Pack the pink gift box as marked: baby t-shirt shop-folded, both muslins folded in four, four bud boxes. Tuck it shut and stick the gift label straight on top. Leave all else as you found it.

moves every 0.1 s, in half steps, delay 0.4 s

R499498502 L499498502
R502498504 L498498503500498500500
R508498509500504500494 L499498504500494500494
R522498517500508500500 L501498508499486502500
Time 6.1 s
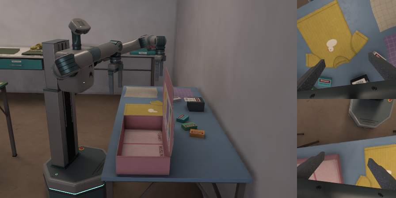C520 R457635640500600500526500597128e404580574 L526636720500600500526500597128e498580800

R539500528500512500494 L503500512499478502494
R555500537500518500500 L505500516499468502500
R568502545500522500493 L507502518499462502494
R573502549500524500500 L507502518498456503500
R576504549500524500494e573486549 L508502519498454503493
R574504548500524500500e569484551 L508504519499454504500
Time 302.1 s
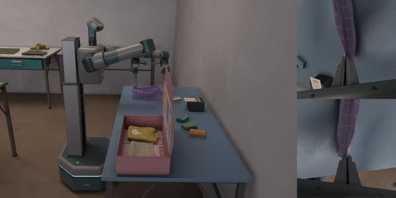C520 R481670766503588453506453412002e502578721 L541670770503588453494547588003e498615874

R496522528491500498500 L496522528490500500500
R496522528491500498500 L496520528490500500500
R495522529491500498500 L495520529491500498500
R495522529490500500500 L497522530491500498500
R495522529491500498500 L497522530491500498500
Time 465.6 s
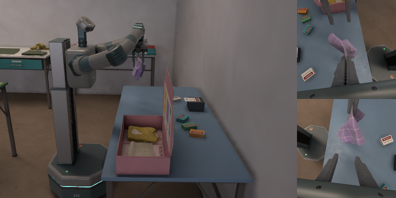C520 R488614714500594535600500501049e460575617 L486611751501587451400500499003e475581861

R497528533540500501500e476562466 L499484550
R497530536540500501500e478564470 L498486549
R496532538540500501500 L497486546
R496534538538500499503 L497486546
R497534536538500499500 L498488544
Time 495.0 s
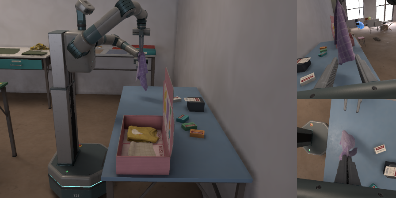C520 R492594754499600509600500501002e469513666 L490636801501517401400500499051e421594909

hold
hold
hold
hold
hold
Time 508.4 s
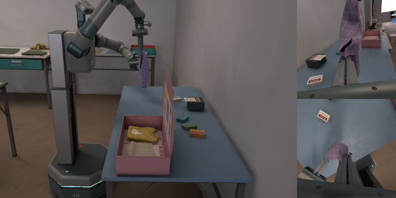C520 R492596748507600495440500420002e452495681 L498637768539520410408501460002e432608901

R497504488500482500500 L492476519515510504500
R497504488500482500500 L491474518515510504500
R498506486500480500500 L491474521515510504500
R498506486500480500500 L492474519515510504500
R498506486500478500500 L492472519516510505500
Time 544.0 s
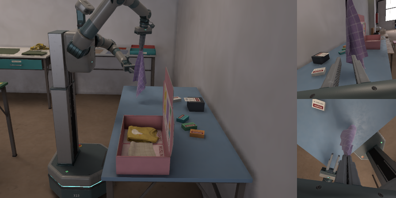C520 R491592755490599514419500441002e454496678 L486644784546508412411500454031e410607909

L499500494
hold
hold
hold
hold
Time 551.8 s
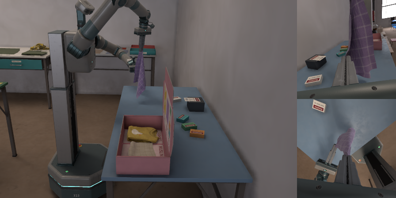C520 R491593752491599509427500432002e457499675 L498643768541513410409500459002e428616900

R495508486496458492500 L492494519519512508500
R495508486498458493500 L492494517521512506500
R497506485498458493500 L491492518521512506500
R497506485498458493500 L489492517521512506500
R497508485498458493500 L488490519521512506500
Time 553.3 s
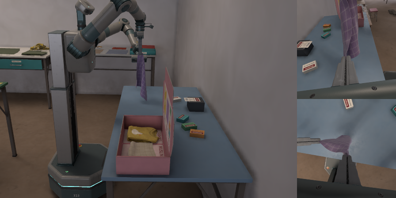C520 R491599745502600501509500400002e461505667 L492638779516553416402500482002e444555895

R497506485503456492500 L484482508522508502500e501458483
R497508485503456492500 L488482509522506502500e503460480
R497508485505458494500 L492482507520502503500e503458480
R495508486504458495500 L494480505520500503500e504460478
R495506486505458494500 L494480505519500502500e506458476
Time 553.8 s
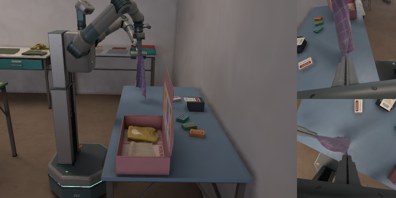C520 R490600742506600503538500408002e463508662 L488635782508564424401500489002e442548894

R495508486504458495500 L495480506520500500500e505456474
R497508485506458495500 L495480506520500500500e506454469
R497508485505456496500 L496478505522500502500e507454468
R497508485506456495500 L496478502522500502500e507454465
R497508485505456496500 L496476499520500500500e507456465
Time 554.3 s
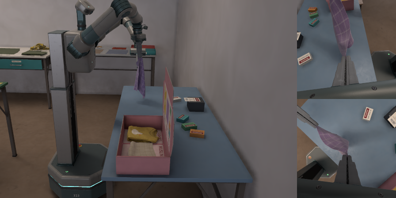C520 R490602740509599508564500424002e464513654 L486632784506575434400500491002e442538890

R495506486507458498500 L494476501520500500500e507458465
R495506486507458498500 L494476501520500500500e507462468
R495508486507458498500 L496476502522500502500e509464466
R495508486507458498500 L496478502520500503500e510468465
R497508488507458498500 L497476500520502503500e510468465
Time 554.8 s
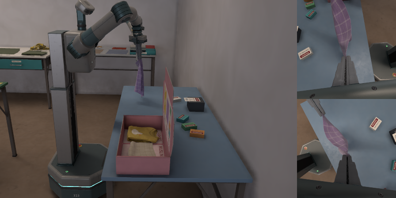C520 R490604737509598515585500447002e465520646 L486628785505584445400500491002e442528884

R497508488507458498500 L496476499519502502500e511470463
R497506488507456498500 L495476496520500500500e513472464
R495508486508456499500 L494474495522500502500e514472463
R497508485508462499500 L494470495524500501500e516472457
R496510482510468500500 L493466492526500502500e520472452
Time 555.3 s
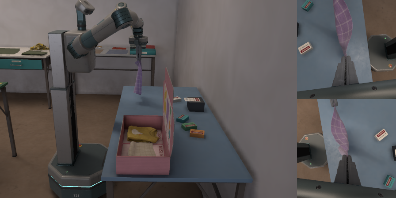C520 R489606734505597522597501475002e466528638 L485623786504591458400500491002e443520877

R496512479510480500500 L496460489529500502500e524474446
R494514478512488501500 L495458486532500502500e528476441
R493512482510496500500 L495462486529500502500e529482446
R495508486 L496470489522500502500e525492461
R496504492506500499500 L495480494
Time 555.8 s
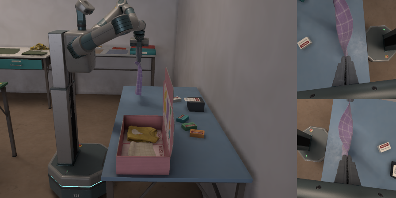C520 R489608732499596528600500503002e467536631 L485618785503596473400500492002e445514869

L496490499
hold
hold
hold
hold
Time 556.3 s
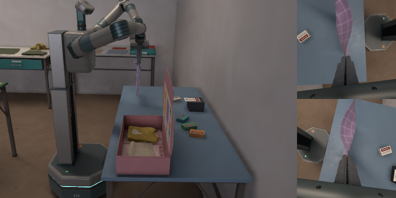C520 R489610728497594534600500508002e465542625 L484611782501600490400501491002e449510860

hold
hold
R498498503 L499498502
hold
hold
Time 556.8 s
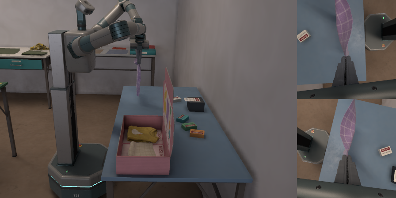C520 R489611728497594535600500508002e464542624 L484611783501600491400500491002e449510860

L499500502
hold
hold
hold
hold
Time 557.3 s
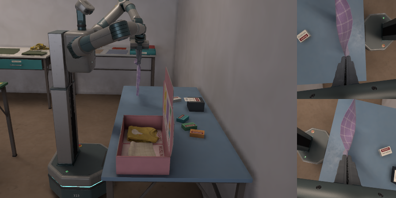C520 R489611728497594535600500508002e465542624 L484611783501600491400500491002e449510860

hold
hold
L497498500
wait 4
R497502500 L496500502e509510502
R496504499 L494504501e514516505
R491512498 L492512501e518524509
R488518499 L489518501e518526509
R485524496 L485524503e517524508
R484528495 L482528504
R482530494 L482530504500502500500
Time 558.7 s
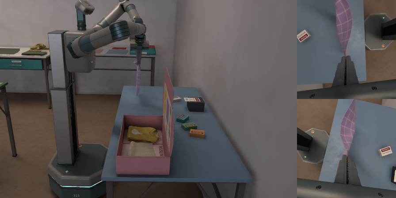C520 R489611728497594535600500508002e465542624 L484611783501600491400500492002e450511860

R482530494 L482530504e518526506
R482530494 L482532504e521532509
R484530495 L482532504e521534512
R484530495 L484530505e518528506
R485526496 L485526503e513520503
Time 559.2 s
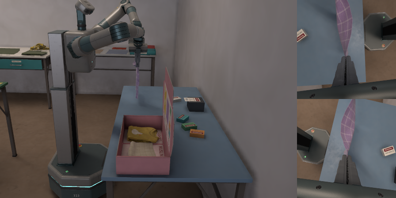C520 R486617727497594535600500508002e465544623 L481617783501600491400501492002e452515862

R490520497 L489518501e510512500
R491512498 L492512501e508508499
R494506498 L494506501e507506498
Le504504498
hold
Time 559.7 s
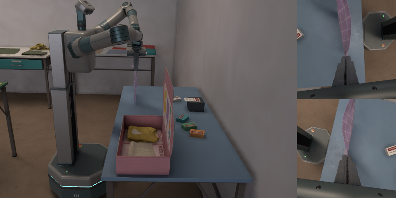C520 R483623726497594535600500508002e465548621 L479623784501600491400500492002e456520864

hold
hold
hold
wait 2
R503500500 L500500503
R506502499 L505504504
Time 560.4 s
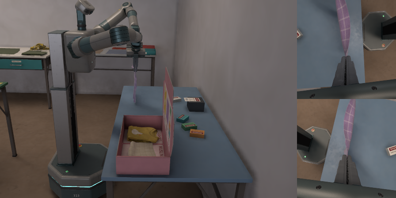C520 R483624726497594535600500508002e465548621 L478625784501600491400500492002e456520864

R515508497 L515508507
R522512497 L524514508
R532518497499500502500 L531518509502500501500
R538520499 L537520508500500503500e526540505
R540522501499500504500 L539522505501500506500e533554510
R540524503498500506500 L541524506499500507500e534556509
R540524503499500507500 L539524505499500507500
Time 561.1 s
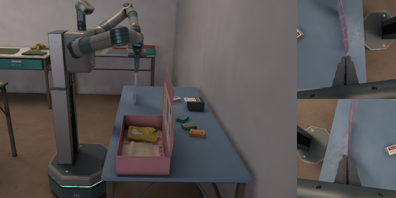C520 R486626725497594535600500508002e465550621 L481626785501600491400500492002e457522865

R540524503499500507500 L539524505499500507500
R539526502499500507500 L538526504499500507500
R539526502 L538528504
R539528502499500504500 L540528503499500504500
R538530504499500504500 L539530505500500503500
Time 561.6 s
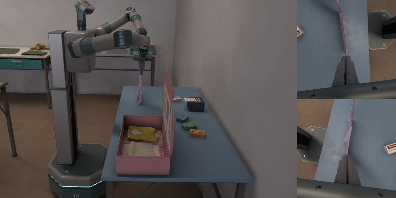C520 R494631726493594534600505508002e469554624 L489631786496599490400495492002e462531866

R536530503e520518523 L538530504500500503500
R536530503 L536532503
R536530503499500502500 L536530503
R536532503 L536532503500500500500
R538532504 L538532504
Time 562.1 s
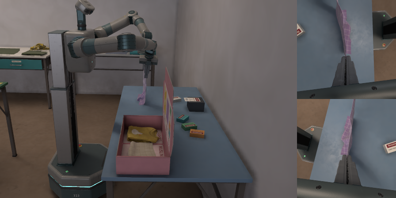C520 R503637726489594534599509508002e473559628 L498637787492599490401491492002e467537864

R538532504 L538534504e522526482
R538532504 L538532504
R537532501500500497500 L538532504
R537532501501500496500 L536532503500500497500
R536534503 L536532503501500496500
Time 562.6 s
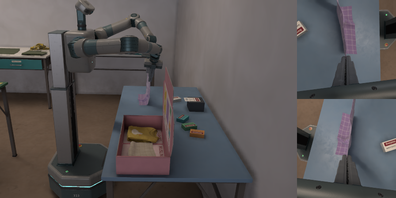C520 R511644727487594533599511508002e477563632 L506644788491599490401490492002e472543862

R536534503501500496500 L536534505
R536534503501500496500 L536534505501500496500
R536534503499500494500 L538534504501500496500
R536534503501500493500 L536534503501500493500
R536534503499500492500 L536534503502500491500
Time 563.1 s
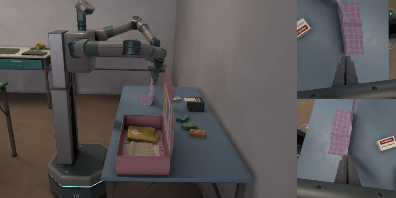C520 R519651728489594533599509508002e480568636 L514651788492599490401491492002e475548859

R536534503500500490500 L535536504502500491500
R533532503e509520517 L532532505502500491500
R529530502501500493500e509518517 L528530504502500491500e511542499
R523522500501500493500 L522522502501500493500
R513516500 L513516503
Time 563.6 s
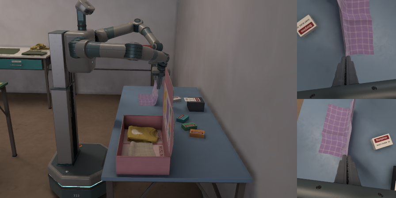C520 R527659728492594534600505508002e482573639 L522659789496599490400495492002e478553857

hold
L502502501500500497500
hold
R498498499
hold
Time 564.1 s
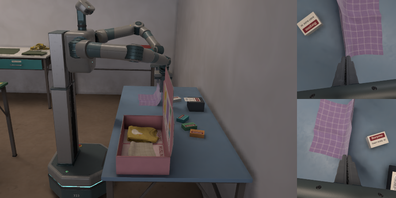C520 R532664729496594534600501508002e484576641 L527664789500600491400500492002e480559856

L497498500
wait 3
R499496502 L499496502
R502494504 L502494504
R507492508 L507490508
R511490511 L514490511
R516490515 L520490513500502500500
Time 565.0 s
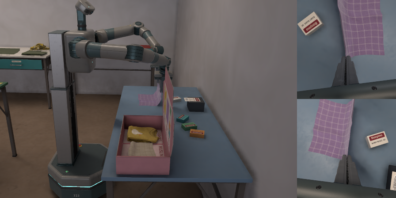C520 R533664729497594534600501508002e484576641 L528665789501600491400500492002e480560857

R521490516501502498500 L525492514
R526496515 L527496514
R527500514 L529500512
R527504508 L527502511
R524504506498500499500 L524504508
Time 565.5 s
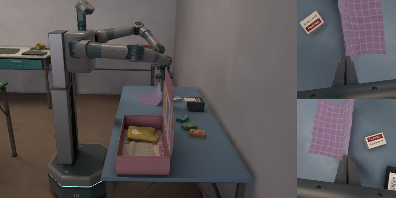C520 R535663731497594534600501508002e485576644 L530663791501600491400500492002e480560857

R516504505 L518504503
R512502504 L510504503
L504502501
hold
L500498500
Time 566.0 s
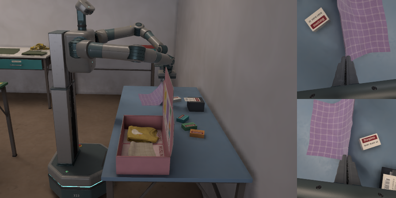C520 R540664733497594534600500507002e487578648 L536664793501600491400500493002e481562856

hold
hold
hold
R494498498 L494498501
R490498500500500497500 L490498500501500498500
R483496499501500496500 L482496501502500494500
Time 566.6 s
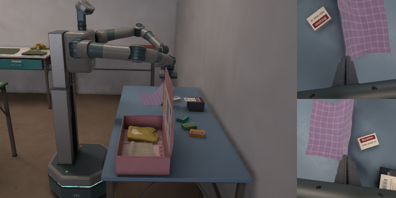C520 R542664734498594534600500507002e487578650 L538664794501600491400500493002e481563856

R477496500502500491500 L473496499502500491500
R468496498501498488500 L464496500501500488500
R463496499503498487500 L459496501500498487500
R459496501501498486500 L457496500501498486500e484492528
R459498501501498486500 L456498501501498486500e483504532
R460498502501498486500 L457498500502498484500e484506531
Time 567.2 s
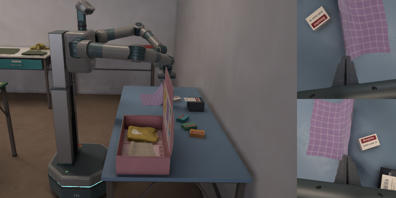C520 R540664734500594534600497507002e487577648 L535664794504600492400504492002e480561857

R462498501501498483500 L457500500501498483500e484502528
R463500499502498481500 L457500500502498481500
R460502499503496480500e487488477 L457502500503498480500
R461504498503498480500 L457504500502500478500e488516521
R462506501502498478500 L460506499502500478500e488536529
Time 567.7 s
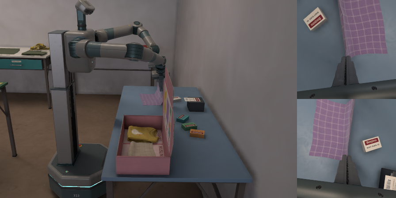C520 R532664734510593535599486508002e484574641 L527664794515599492401514491002e476560863

R463510502502498478500 L459510501502498478500e490542525
R463510502502498478500 L462510501502498478500e494538518
R463512502503498480500 L462512501502498478500
R463514499503498480500 L463512499503498480500
R463516499502498481500 L461516498502498481500
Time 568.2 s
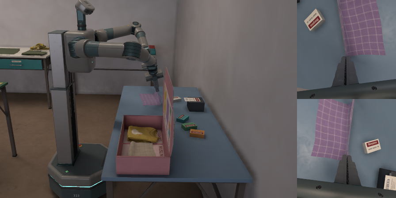C520 R525665734523590537595472510002e481572636 L518665794529595494405529491002e473561869

R464518500502498481500 L461518498503500482500
R466518501502500484500 L461520498502500484500
R467518500502500484500 L463520499502500484500
R466522499503500487500 L464522497501498486500
R466524499503500487500e490544490 L466524499501498488500
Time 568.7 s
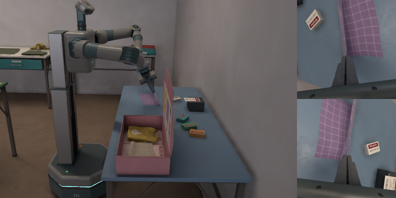C520 R517668734535585538590458510002e478578631 L511668794543590496410542490002e472568872

R466526499501500488500e491544493 L466526499500500490500e501554498
R468528498500500490500 L467528500502500491500e496564505
R468532498501500493500 L467532500502500491500e495568506
R470532500501500493500 L470532500501500493500
R474532498 L474532498
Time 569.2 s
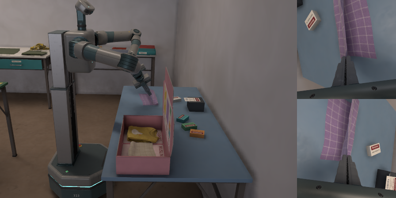C520 R511673734544581540585449510002e476588628 L504673794552585497415551490002e473577872

R478528498 L478528498
R484522498 L484522498501500498500
R488514499 L488516499
R493508499
hold
